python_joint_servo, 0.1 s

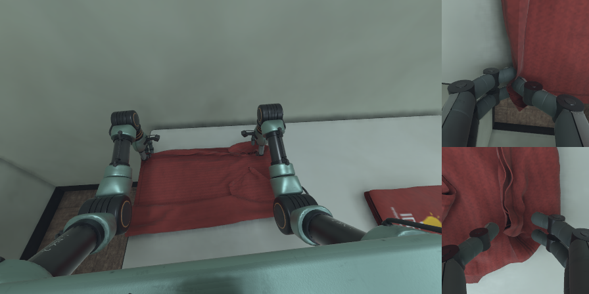R joints 24 -3 83 -4 -101 2, 566 -215 60, 10 0 -99, 99 -3 10, 39, tips 0 -29 146, 12 27 147, -12 27 147. L joints 32 5 67 5 -96 -2, 594 279 34, 5 0 -100, -100 -1 -5, 0, tips 0 4 140, 12 -7 144, -12 -7 144. Torso joints 718. Base. Head -6 54. Camera 127 -7 710, 58 -6 -81, -10 -100 0
right.servo_j([0.422, -0.061, 1.454, -0.062, -1.769, 0.041])
right.gripper.move(0.039)
right.move_thumb(0.000, -0.029, 0.146)
right.move_index(0.012, 0.027, 0.147)
right.move_middle(-0.012, 0.027, 0.147)
left.servo_j([0.556, 0.088, 1.164, 0.081, -1.673, -0.029])
left.gripper.move(0.000)
left.move_thumb(0.000, 0.004, 0.140)
left.move_index(0.012, -0.007, 0.144)
left.move_middle(-0.012, -0.007, 0.144)
torso.move(0.718)
base.move(0.000, 0.000, 0.000)
head.move(-0.099, 0.950)

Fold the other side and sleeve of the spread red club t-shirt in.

right.servo_j([0.420, -0.065, 1.422, -0.065, -1.735, 0.044])
right.move_thumb(0.000, -0.028, 0.146)
left.move_thumb(0.000, -0.013, 0.130)
left.move_index(0.012, 0.010, 0.136)
left.move_middle(-0.012, 0.011, 0.135)
